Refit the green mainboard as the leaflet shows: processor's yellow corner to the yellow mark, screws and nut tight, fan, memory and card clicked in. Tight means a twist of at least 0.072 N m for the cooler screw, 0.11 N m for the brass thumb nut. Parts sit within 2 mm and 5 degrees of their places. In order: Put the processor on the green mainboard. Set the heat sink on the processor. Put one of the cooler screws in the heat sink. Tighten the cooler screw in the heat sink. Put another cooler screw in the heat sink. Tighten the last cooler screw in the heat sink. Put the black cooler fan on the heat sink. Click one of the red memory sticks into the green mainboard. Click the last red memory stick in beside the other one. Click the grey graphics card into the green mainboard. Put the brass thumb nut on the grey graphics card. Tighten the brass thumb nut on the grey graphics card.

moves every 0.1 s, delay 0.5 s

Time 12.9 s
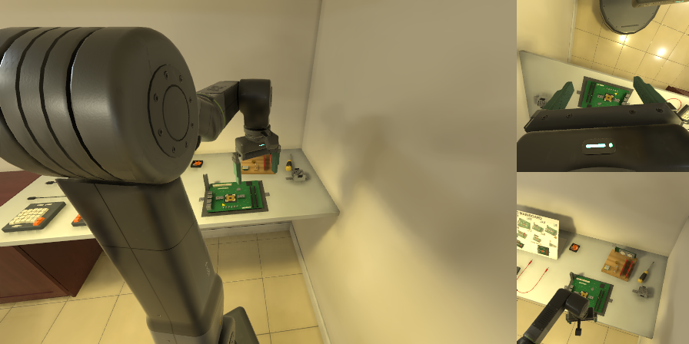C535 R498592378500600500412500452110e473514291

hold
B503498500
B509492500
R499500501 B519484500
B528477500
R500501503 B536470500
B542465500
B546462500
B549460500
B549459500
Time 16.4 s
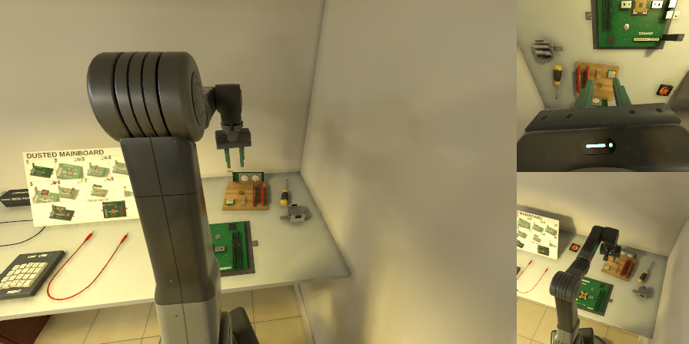C535 R475605409501600499401501484035e468521321

R497547503501501501500
R499533500
R500516499
hold
hold
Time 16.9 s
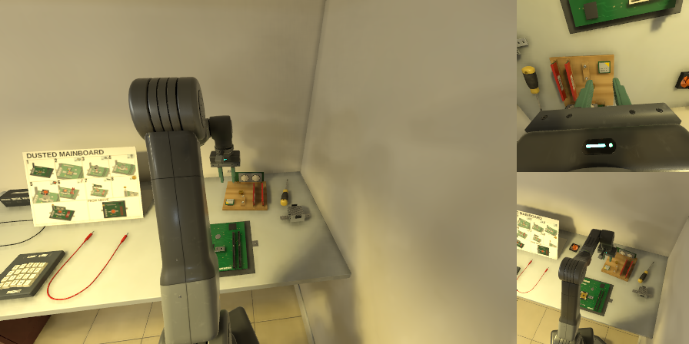C535 R466635421500600499400500495035e463531340

R500499499
hold
hold
R500499498
hold
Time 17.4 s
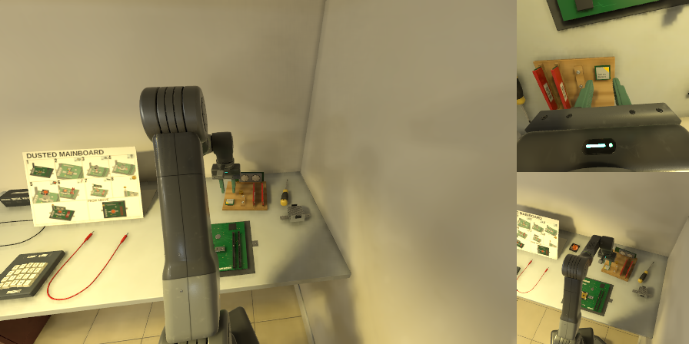C535 R466644421500600500400500495035e462534344

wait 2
R500512500500502499500
R499524501500503499500
R499528500500502500500
R500524499
R501518498
R500512499
R500506499
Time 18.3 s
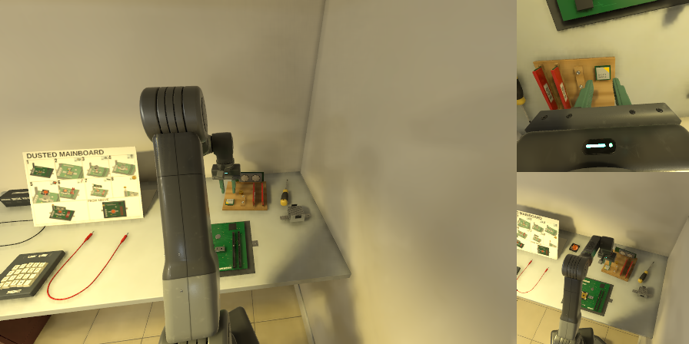C535 R466648421501600500400500497035e461536347

R500502499
R500500499
hold
R499499499500500500493
hold
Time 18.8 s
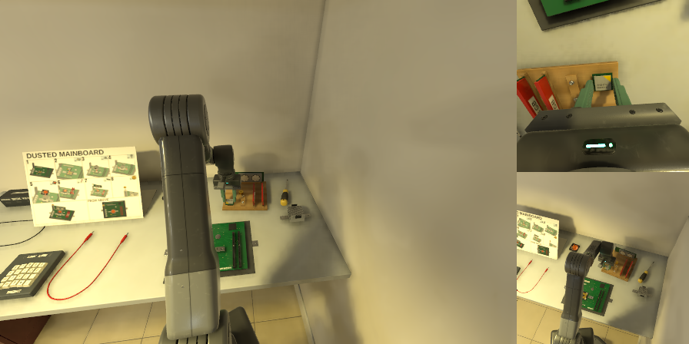C535 R466659421500600500400500499035e461540352

hold
hold
hold
hold
R500499499500500500496
hold
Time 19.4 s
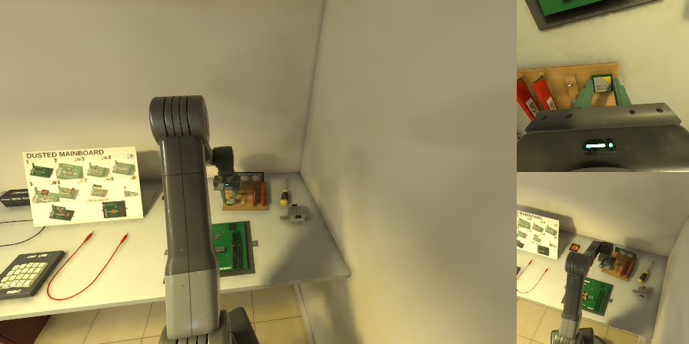C535 R466659421500600500400500498031e461540352

hold
R499485493
R496472483
R492470463501499500500
R488477446500497500500
R486484437500496500500
R485491435499496500500
R485495434499496500500
R485498434499496500500
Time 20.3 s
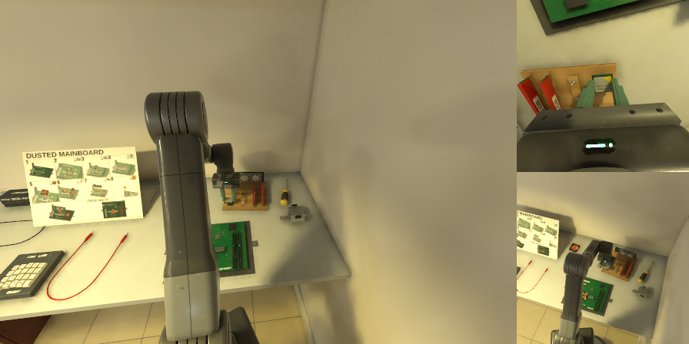C535 R465652416500600500400500498030e461532342

R486503434499497500500
R487507439499497500500
R491513457
R495517475
R497513490
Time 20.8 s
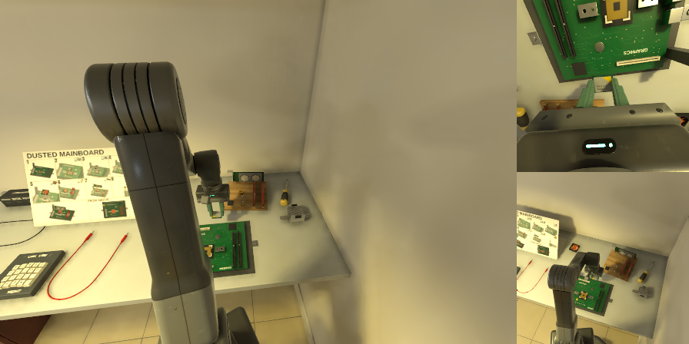C535 R458646383500600500400500491030e461520316

R499504497
hold
hold
R500512501501499500500
R500522501
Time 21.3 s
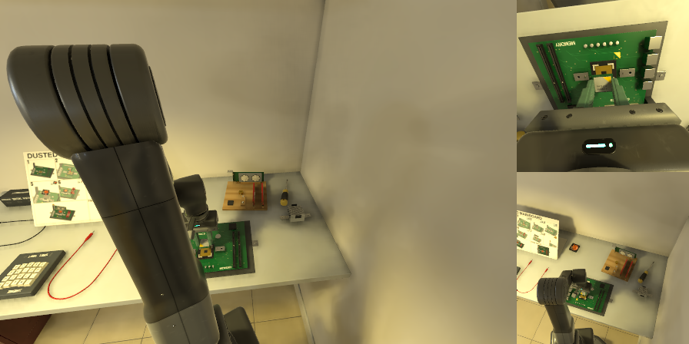C535 R453652359501600500401501488030e460517307

R500518501
R500508500
hold
R500501499
hold
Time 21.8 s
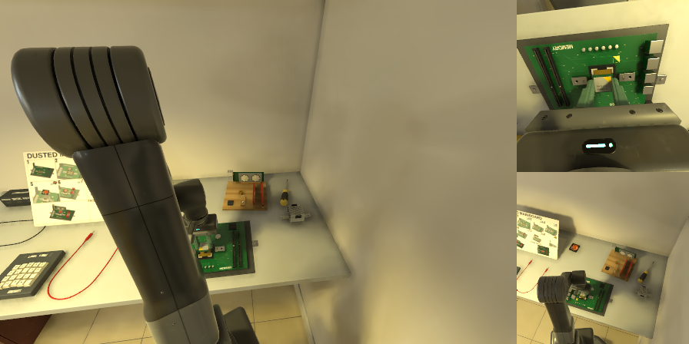C534 R453656359500600500401500487030e457519312

hold
hold
R501500500500500500510
R501500500500500500509
hold
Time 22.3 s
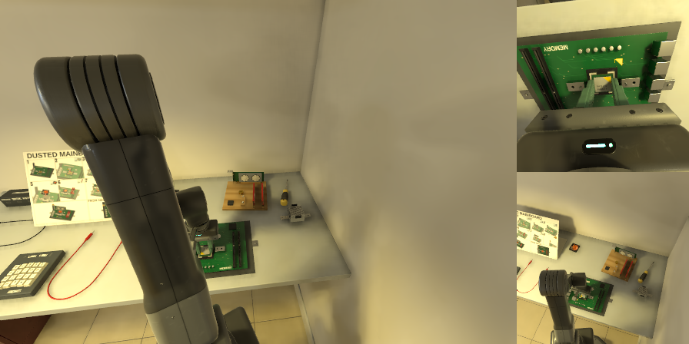C535 R453660359500600500401500487030e456520315

R500499499
hold
hold
hold
hold
hold
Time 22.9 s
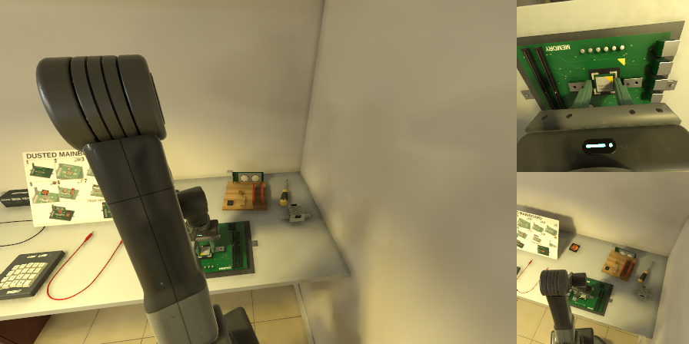C535 R453660360501600500401501487039e456520315

R500500500
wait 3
R502487501500501500540
R507474503500502500540
R521469509500508500540
R536472518500515500540
R547481524500521500536
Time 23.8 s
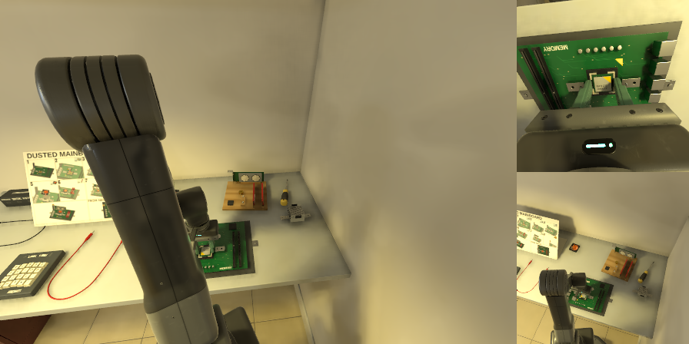C535 R453660360500600500401500487039e456520315

R553491527500526500500
R555498528500530500500
R555500528500532499500
R555500528500534499500
R555500528500534499500
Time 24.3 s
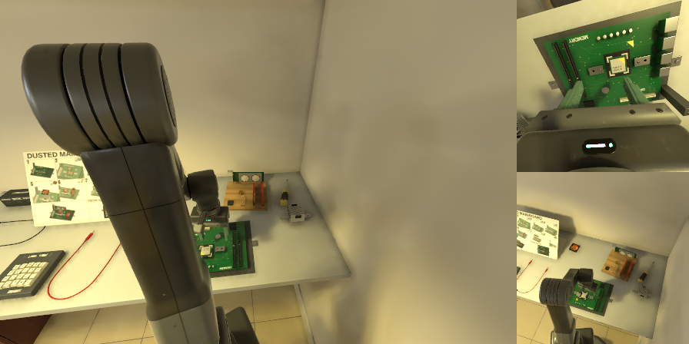C534 R467646367500600500400500508079e466517307

R555500527500534499500
R555500528500534499500
R555500528501533499500
R554501528501531499500
R553501527500528500500
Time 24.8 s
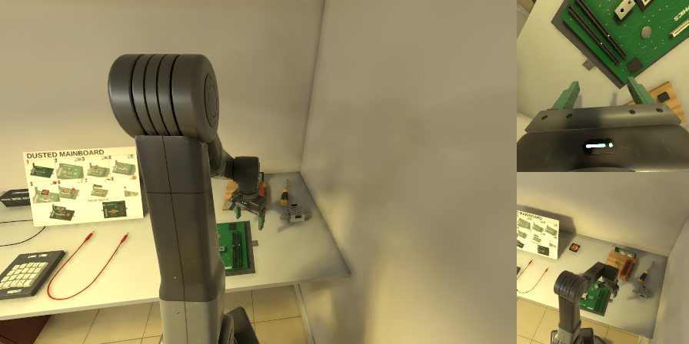C535 R496645383499600500422500563088e475521321

R550501525500523500500
R537504518500516499500
R523508511501509499500
R510506505501504499500
hold
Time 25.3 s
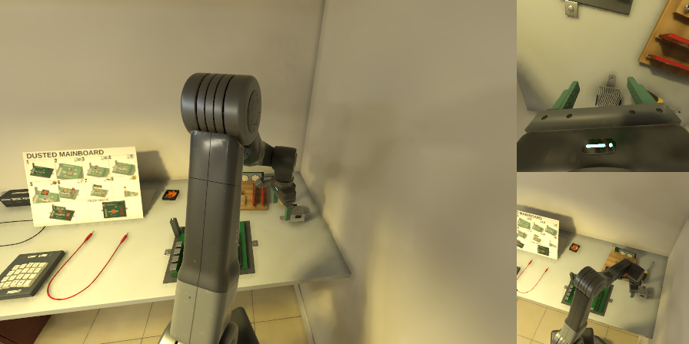C535 R526645398499600500471500596088e489529336

hold
hold
hold
hold
hold
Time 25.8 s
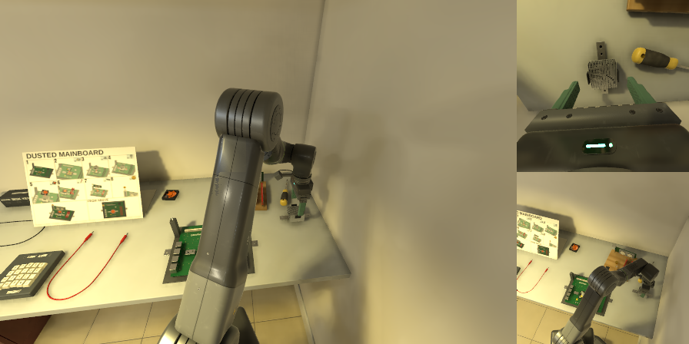C535 R537648404500600500488500599088e495534342

R499499499
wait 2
R499509499
R500518500
R500518500
R500512499
R499509499
R499509499
R499509499
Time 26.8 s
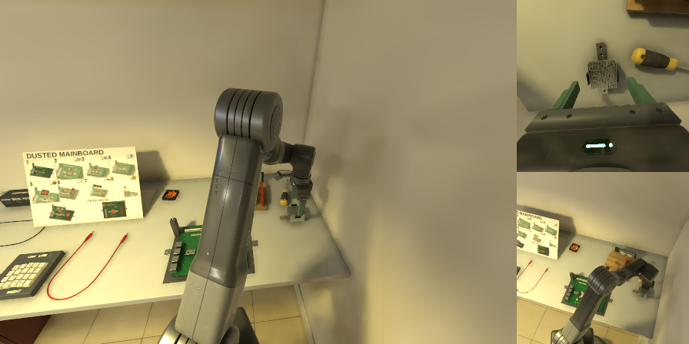C535 R537651404500600500487500599088e496536344

R500509499
R500506499
R500502499
R499500499
R499499499500500500470
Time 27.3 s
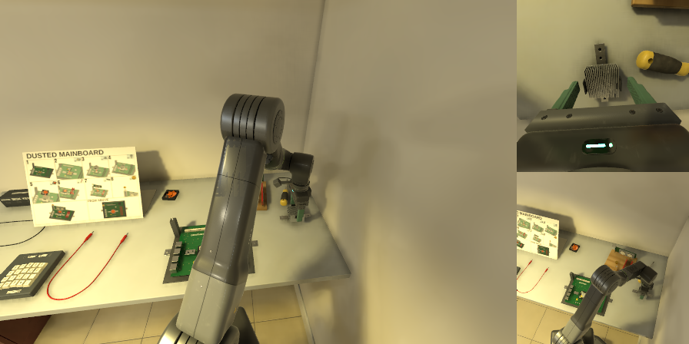C535 R537658404500600500487500599088e497538347

hold
R500499499
hold
hold
hold
hold
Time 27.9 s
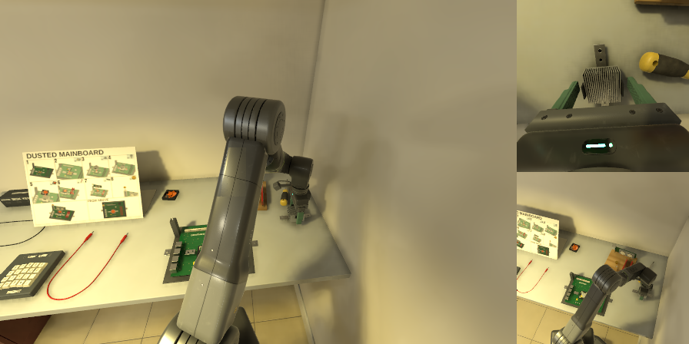C535 R537660404500600500487500599088e497539347

hold
R493485496500500500490
R484472491
R466469482
R450476473
R442482469
R440489468
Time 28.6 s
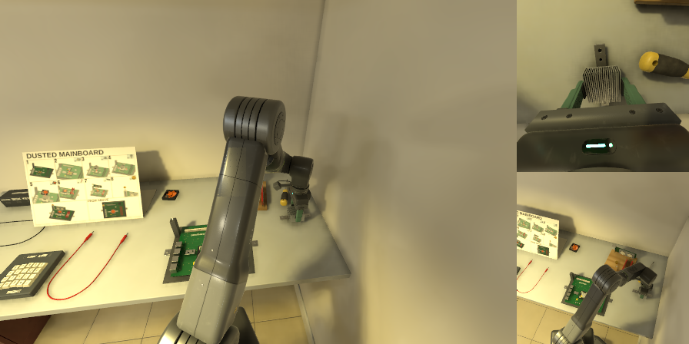C535 R536658403500600500487500599066e496538346

R439494468
R439496468
R439497468
R439498468
R439499468
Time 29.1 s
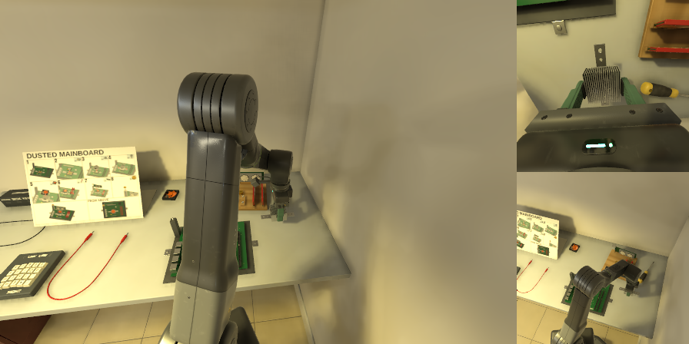C535 R511647390501600501487500599066e481525329

R439500468
R440500469
R444501471
R458507478
R475511487
